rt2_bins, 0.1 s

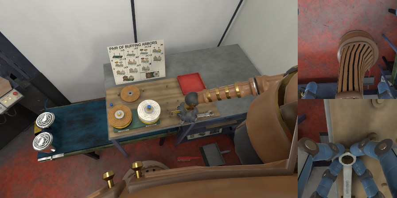R 397 -372 32, 0 -7 -100, 63 -77 6, 24, tips 0 -20 177, 20 0 177, 2 23 178, -23 -1 178. L -32 667 360, 0 0 -100, 82 58 0, 195, tips 0 110 179, 110 0 179, 0 -110 179, -110 0 179. Base. Head -17 60. Camera 98 -19 989, 47 -15 -87, -29 -96 0

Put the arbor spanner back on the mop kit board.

0 128 128 128 129 128 128 244 128 127 129 130 127 129 130 135 134 122 125 134 128 128 128 128 128 128 0 128 128 128 128 128 128 128 128 128 128 128 128 128 128 128 128 128
